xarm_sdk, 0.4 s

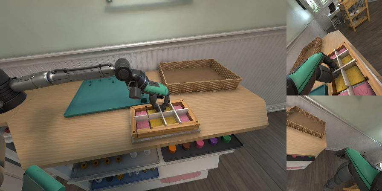R 443 -358 293, 0 0 -100, 100 0 0, 96, tips 15 -12 123, 21 106 124, 4 106 125, -13 107 122, -28 104 102. L 472 115 64, 3 -6 -100, -56 82 -7, 1, tips 15 -37 125, 24 -53 126, 7 -54 125, -10 -43 56, -22 -42 51. Base. Head 23 29. Camera 168 36 388, 70 35 -63, 39 -92 -8
right.set_servo_cartesian([443.4, -358.4, 293.0, 180.0, -0.2, 90.0])
right.set_gripper_position(850)
right.move_thumb(15.0, -12.1, 123.1)
right.move_index(21.1, 105.7, 124.2)
right.move_middle(4.0, 106.3, 125.3)
right.move_ring(-12.5, 106.7, 121.6)
right.move_little(-28.1, 104.4, 102.2)
left.set_servo_cartesian([471.6, 115.3, 64.3, -176.0, -0.4, -145.5])
left.set_gripper_position(13)
left.move_thumb(15.1, -37.3, 124.9)
left.move_index(24.1, -53.4, 125.9)
left.move_middle(6.8, -54.1, 125.4)
left.move_ring(-10.3, -43.1, 56.1)
left.move_little(-22.0, -42.1, 50.9)
base.move(0.0, 0.0, 0.0)
head.move(23.4, 28.8)

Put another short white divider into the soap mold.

right.set_servo_cartesian([443.7, -358.1, 293.1, 180.0, -0.2, 90.0])
left.set_servo_cartesian([471.8, 115.4, 63.4, -176.0, -0.5, -145.5])
left.set_gripper_position(106)
left.move_thumb(15.1, -31.0, 124.3)
left.move_index(24.1, -62.0, 125.7)
left.move_middle(6.6, -61.8, 125.2)
left.move_ring(-10.3, -41.0, 59.1)
left.move_little(-21.0, -40.2, 52.9)
base.move(0.2, -0.1, 0.0)
head.move(23.6, 28.8)
